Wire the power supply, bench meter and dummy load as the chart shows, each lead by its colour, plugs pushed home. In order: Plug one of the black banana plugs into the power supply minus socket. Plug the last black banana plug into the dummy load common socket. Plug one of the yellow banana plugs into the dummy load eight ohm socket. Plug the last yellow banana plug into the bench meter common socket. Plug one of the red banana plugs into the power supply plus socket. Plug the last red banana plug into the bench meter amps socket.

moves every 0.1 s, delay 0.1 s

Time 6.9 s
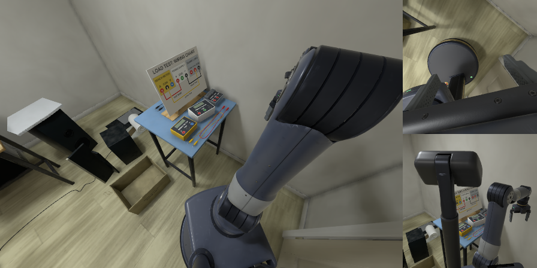C552 R583604354501600499597499526110e539526285

hold
B501503500
B505510500
B511521500
B516531500
B521539500
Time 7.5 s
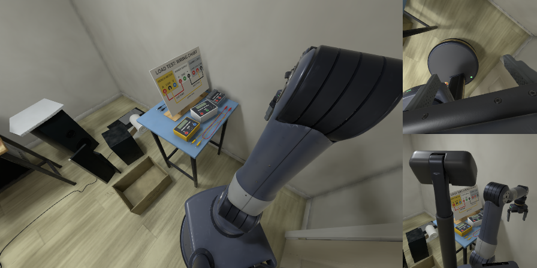C552 R583604354500600499597500526110e540526285

B524546500
B527552500
B529555500
B530557500
B530558500
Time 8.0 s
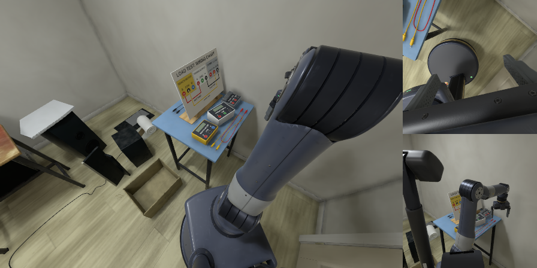C552 R583604354501600499597500526110e543526284

B529557500
B527552501
B525546501
B521539500
B516531500
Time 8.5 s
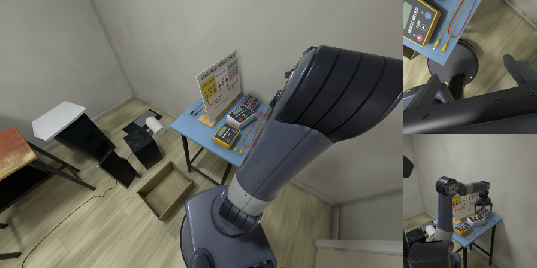C552 R583604354501600499597499526110e542526285

B511521500
B505510500
hold
R502500499
hold
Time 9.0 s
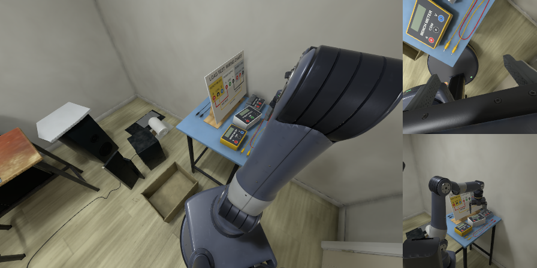C552 R583604354501600499597499526110e539526285

hold
R485504503501501500460
R470509507502503500460
R460513510503506501460
R455516512505508501460
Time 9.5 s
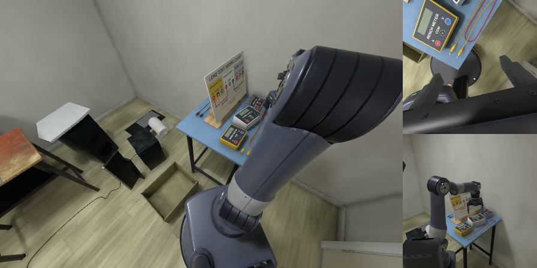C552 R575607356501600501597499523095e537526284

R454517512506509501460
R454517513506510502460
R454518514505510502460
R454519515505509501462
R455519516506508500500
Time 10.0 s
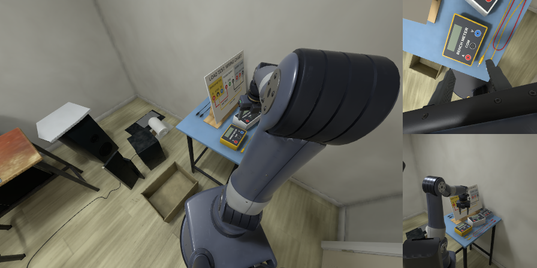C552 R550617363500599511600499505050e532525282

R455520517506509500500
R457520517505509501500
R458520518505508501500
R458521520506509500500
R459521521506509500500
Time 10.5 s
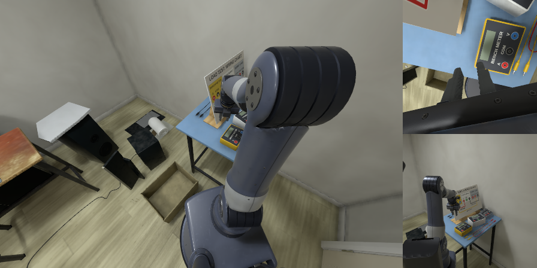C552 R526628373503598521599499489025e528526288

R460521522506509500500
R462522524506509499500
R463523527506509499500
R465523529506509499500
R468523530506510498500
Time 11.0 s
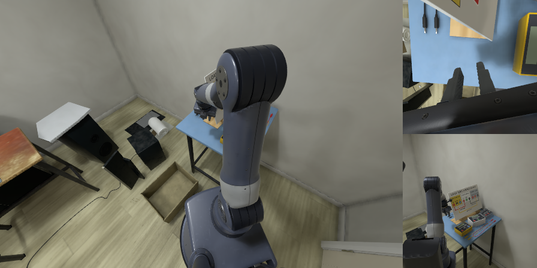C552 R505641386510595530596499471025e519531303

R470524533506511498500
R475525536506511498500
R481524539507511497500
R487523542507511497500
R494521543506510497500
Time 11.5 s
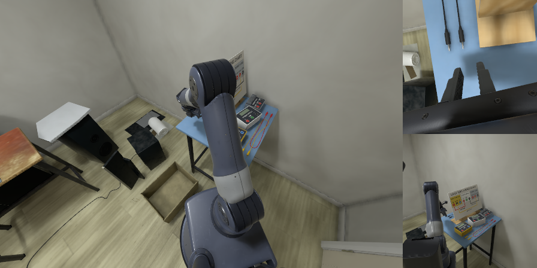C552 R490654405521590538588499452025e506545322

R502518541505508497500
R507515537504506498500
R509510530
R509505521
R507502511
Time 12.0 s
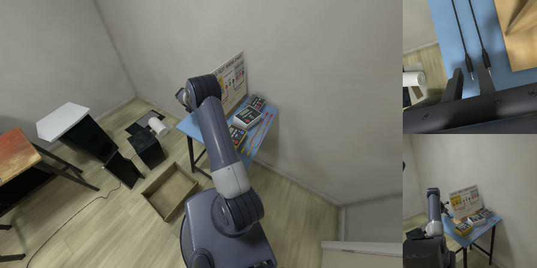C552 R491662425529587540582500442025e501562337

hold
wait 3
R501499499
R502498499
hold
R501499499
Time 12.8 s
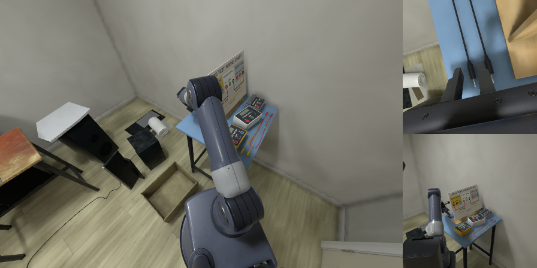C552 R492663427529587541582500442025e501564339

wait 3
R500501499
R500503499
R500503500
R500503500
R500503500
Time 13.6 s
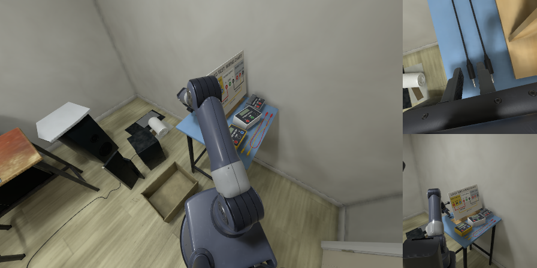C552 R492664427529587541582500442025e501564339

R499503499
R500503499
R500504499
R501505499
R501505499
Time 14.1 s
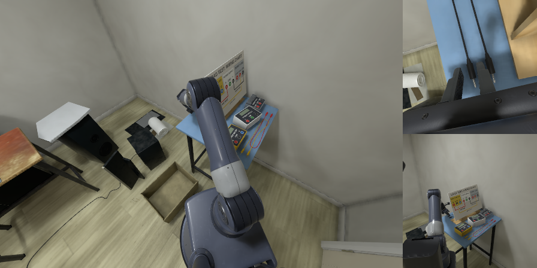C552 R492666427529587541582500442025e501565340

R501505499
R501504500
R501503500
R501502499
R500503499
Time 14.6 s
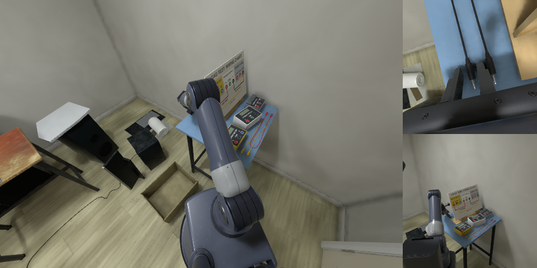C552 R492669427529587541582500442025e500567341

R500504499
R501499499
hold
hold
hold
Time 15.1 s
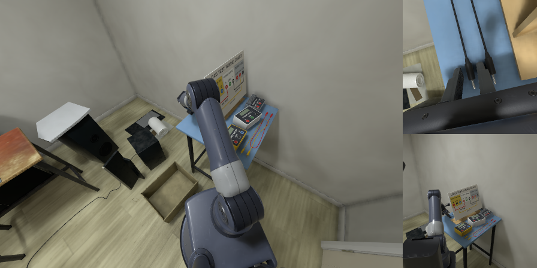C552 R492669427529587541582500442025e500567341

hold
hold
R500500499
R500500500501500500475
hold
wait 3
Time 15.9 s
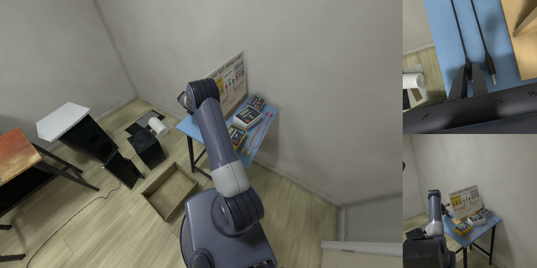C552 R492669427529586541582500442011e500567341

hold
R493499489
R486498477500499501500
R481496469498494501500
R480494466496488502500
R481495469496485503500
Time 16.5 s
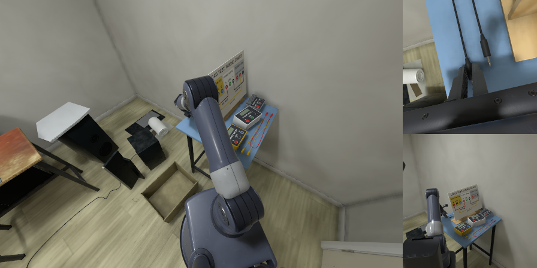C552 R487668419527587542584500446011e498562336

R485496473496484503500
R489497477495483502500
R492498480496483501500
R493499483496483501500
R495499484496483501500
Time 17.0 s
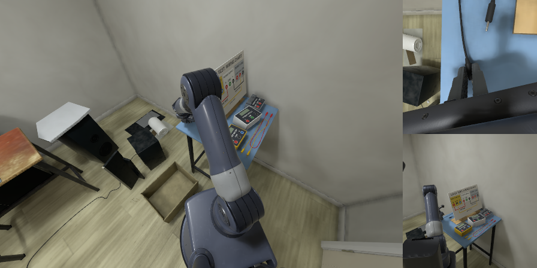C552 R479667405511591540597500474011e499553329

R497499486497483501500
R498499487497482501500
R499500489497483500500
R501500490497483500500
R501500490498482500500
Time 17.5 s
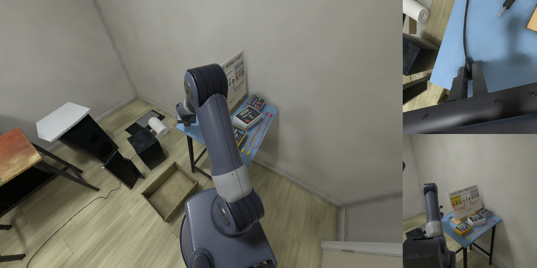C552 R476667397498593536600500507011e502549326

R502500491498482500500
R503501492498484499500
R503502493498486499500
R503502493499489500500
R504502493499493500514
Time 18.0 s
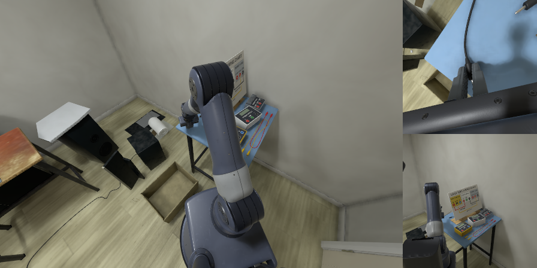C552 R477668393488595529593500537011e505548326

R503501495500496500512
hold
R500499499500500500500
hold
hold
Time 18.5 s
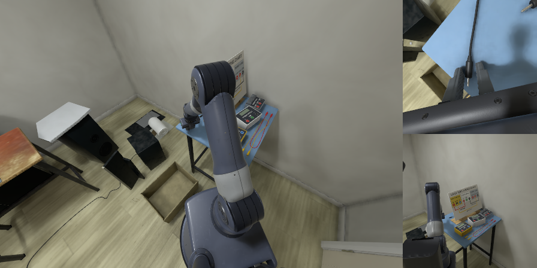C552 R478669391486595528590500543023e506548326

hold
hold
hold
hold
hold
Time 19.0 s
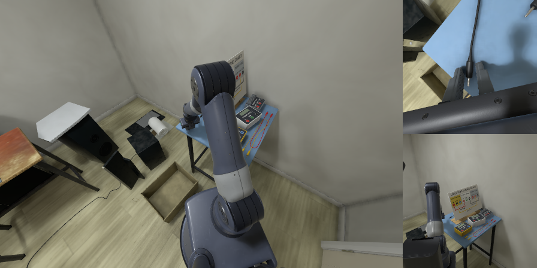C552 R478669391486595528590500543023e506548326

hold
hold
hold
R499489506501502500503
R498480513501506501500
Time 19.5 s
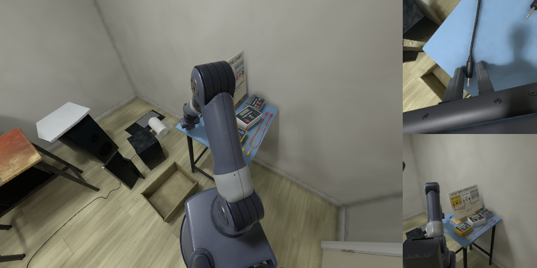C552 R478669391486595528590500543023e506548326

R501480515503511501500
R506487516504515501500
R510491517505517502500
R513493518505518501500
R515495518506518501500
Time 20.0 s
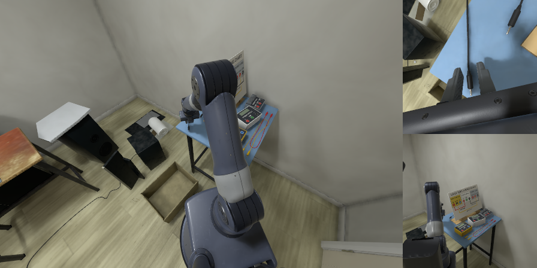C552 R479661400491593536597500522026e507546324

R517498519506518500500
R519500520505518500500
R519501519505518500500
R519502519506518499500
R517504517505517498500
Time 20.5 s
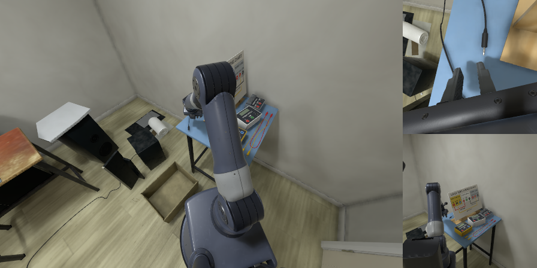C552 R488660411505589546599500488026e507549327

R515504515505516498500
R513505513505515499500
R511505511503511499500
R509505509502506499500
R505503505501503500500
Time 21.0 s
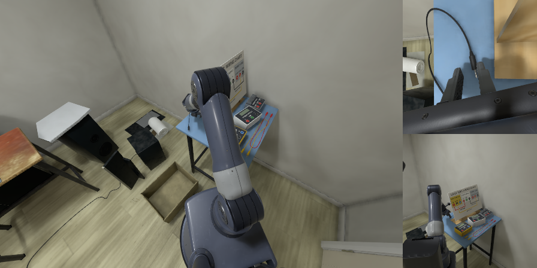C552 R496663419521585549592500461026e505555333

hold
hold
hold
hold
R503504500
R504509501501500499500
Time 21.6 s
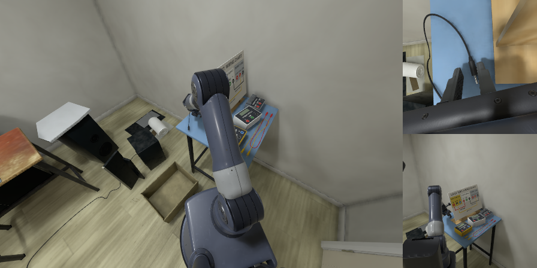C552 R497664421522584549591500459026e505556334

R503510500
R501508499
R501506499
R501505500
hold
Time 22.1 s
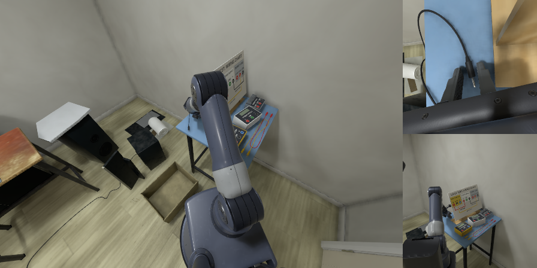C552 R498669421523584550591500459026e505559336

hold
R501500499500499500474
hold
hold
hold
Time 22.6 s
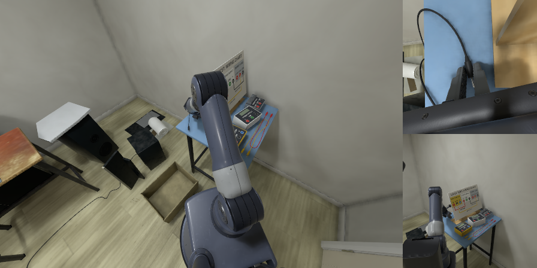C552 R498669421523583550591500459012e505559337

hold
hold
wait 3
R493499489
R486497477499498501500
R483496471496492502500
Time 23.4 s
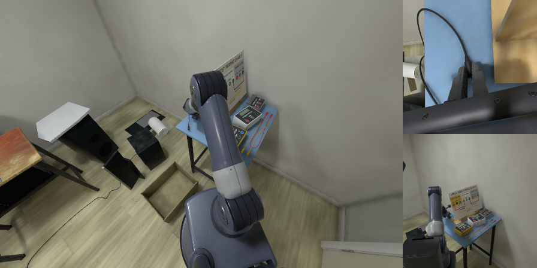C552 R496669418522583550592500460011e504558336

R486495473495487502500
R488495475494483502500
R491496477494482502500
R495497480494482502500
R497498482495482501500
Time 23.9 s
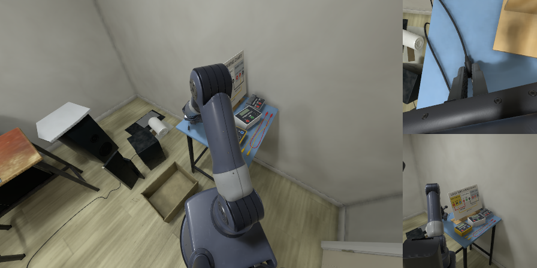C552 R489667404506589546599500486011e505550328

R499498483495482500500
R501498484495482500500
R502499485496482500500
R504500486496482499500
R505500486496481499500
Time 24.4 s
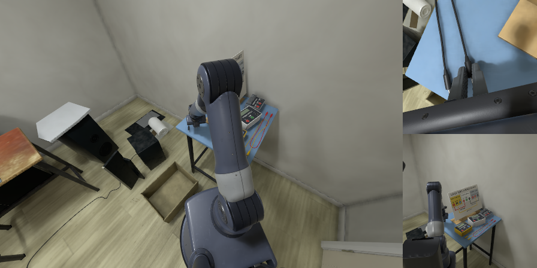C552 R489667395492593537598500520011e510546325

R506499487497481499500
R507500487497481499500
R508501487497481499500
R509501488497481498500
R510501488498482498500
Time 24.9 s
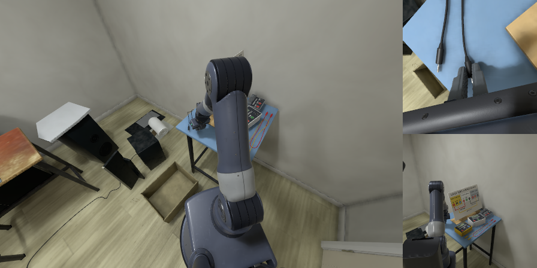C552 R492667389483595527585501553011e515544324

R510501489498483498500
R510501490498485499500
R511501489499489499500
R511501488499494499514
R508501493500497499512
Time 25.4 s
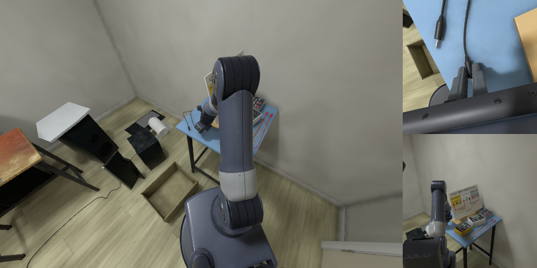C552 R498668383479596519568500573011e519543324

R503501497500499500500
R501500499
hold
hold
hold
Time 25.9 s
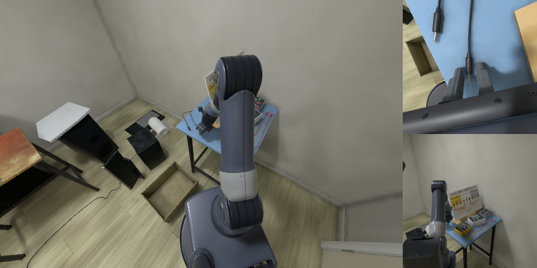C552 R499668382479596518567501575023e520543324

R499499499497500496503
R499498499493501493500
R500498500490501490500
R501498500489501488500
R500498500489501488500
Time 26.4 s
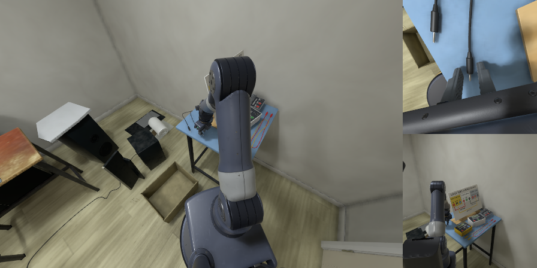C552 R499668382491599507568501574026e517544325

R500499500488501488500
R500499500488501487500
R500499500489501487500
R500500500489502488500
R499501500488502488500
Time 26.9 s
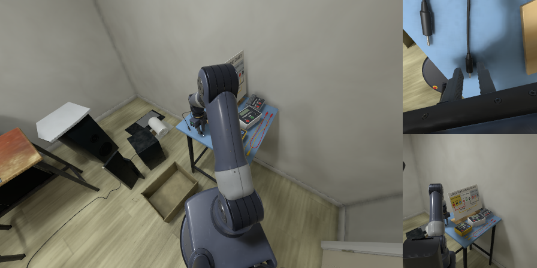C552 R499667382515598486570500572026e510551331

R500501500488501488500
R500501500488501489500
R500501500489501489500
R500501500490500490500
R500501499492500493500
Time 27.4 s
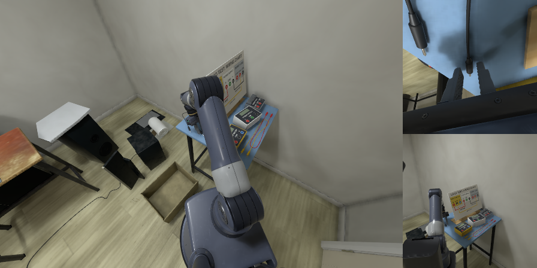C552 R499668383535587465571499570026e503564340

R501502499495501495500
R501503499497501497500
R501503500
hold
hold
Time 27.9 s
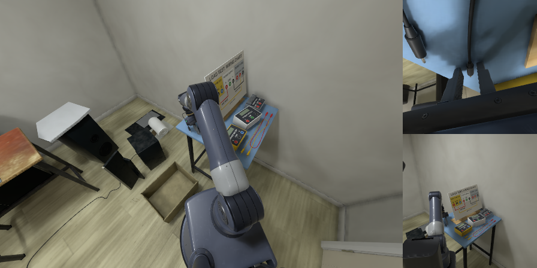C552 R499669383540582458572500569025e500572344

R501501499500500501474
hold
hold
hold
hold
hold
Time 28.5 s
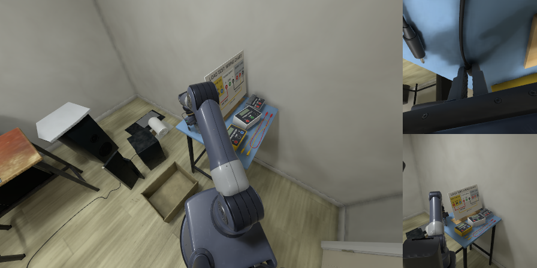C552 R499669383540582459572500569011e500572344

hold
hold
R499489487
R499477476501500501500
R503467472505500504500
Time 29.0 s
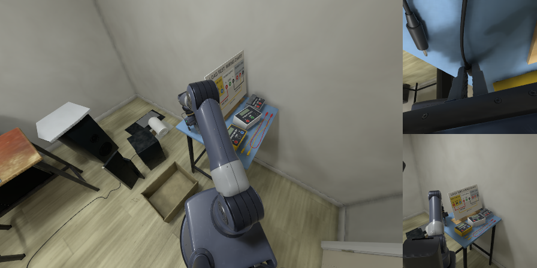C552 R498666379540582459572500569011e500569342

R506464473508501508500
R510466478511501511500
R512470484513501512500
R515471489514502513500
R517472492514502513500
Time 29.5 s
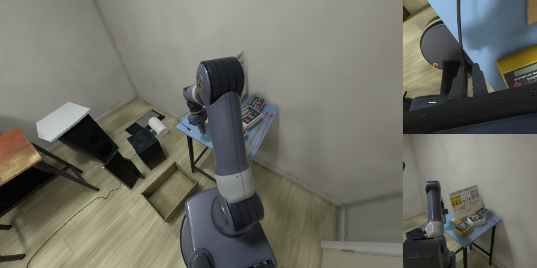C552 R502650368526593473573500569011e510544322

R520472495514502513500
R523472498514502512500
R527473502514502512500
R529474505514502512500
R533474508515502512500
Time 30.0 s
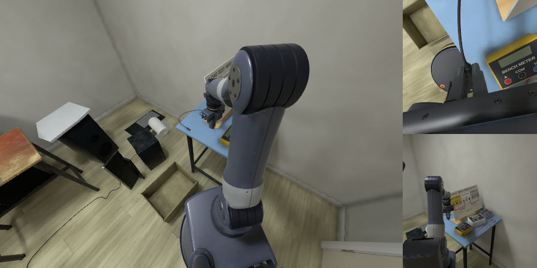C552 R515634367499600501575500566011e524529299

R535475511515502512500
R539478514515502512500
R542480518515503511500
R545482521515504511500
R546485524515503511500
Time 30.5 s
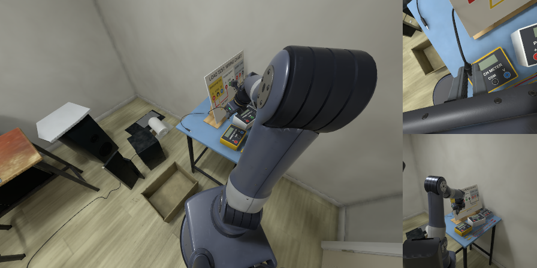C552 R535622374477593529578500562011e532526287

R547490526514503510500
R548495527514504509500
R547500528513504509500
R547504529513504509500
R545510530513504508500
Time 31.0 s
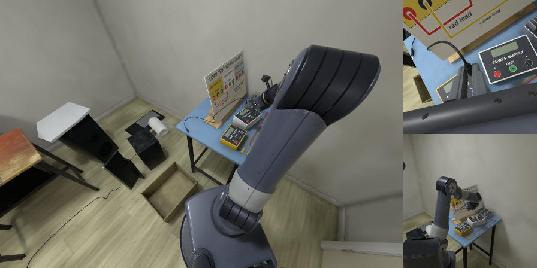C552 R561619389463577552582501557011e544529295

R542516528512505507500
R539523527510505506500
R536528526509505505500
R530531522507503503500
R523531517504502502500
